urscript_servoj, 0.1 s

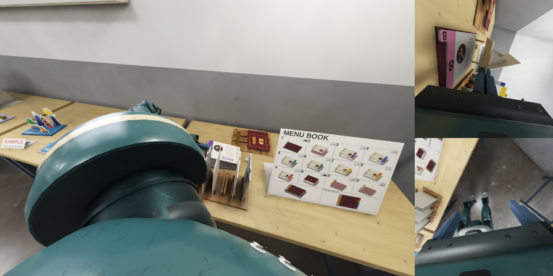R joints 139 44 -108 106 -52 97 -120, 375 -182 457, 0 0 -100, 0 -100 0, 110. L joints 37 76 -107 54 45 80 -58, 365 524 76, 75 -64 -17, 13 -10 99, 2. Torso joints 485. Base. Head 59 40. Camera 73 73 602, 40 65 -64, 86 -52 0
servoj([2.4251, 0.7605, -1.8843, 1.8552, -0.9135, 1.6975, -2.1024]) # right
rq_move(0) # right
servoj([0.6473, 1.3182, -1.8657, 0.9422, 0.7774, 1.4002, -1.0103]) # left
rq_move(250) # left
set_torso([0.485])
set_base([0.000, 0.000, 0.0000])
set_head([1.0260, 0.7004])

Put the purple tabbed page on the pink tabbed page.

servoj([0.6383, 1.3054, -1.8635, 0.9295, 0.7867, 1.4019, -1.0140]) # left
rq_move(255) # left
set_base([0.000, 0.000, 0.0002])
set_head([1.0245, 0.7001])
